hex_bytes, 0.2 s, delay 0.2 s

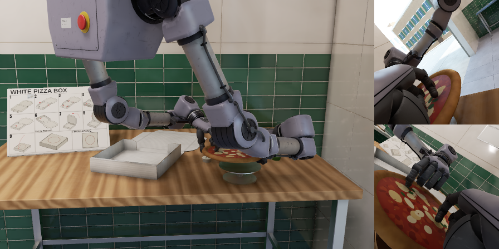R 223 412 1204, -25 91 32, -56 -41 72, 34, tips 15 13 112, 24 80 113, 5 44 74, -11 40 66, -27 38 59. L 93 412 1235, 25 92 -31, -57 40 72, 33, tips 15 -13 111, 24 -80 112, 5 -43 74, -11 -40 66, -27 -38 59. Base. Camera 506, 0 24 97, 100 0 0

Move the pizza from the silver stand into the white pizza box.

8EE8EA8708028866BEA787FF80A7F280080080080080080080080080080080080097387B7BF80776A6B7A8C800800800800800800800800800800800800800800800800800800
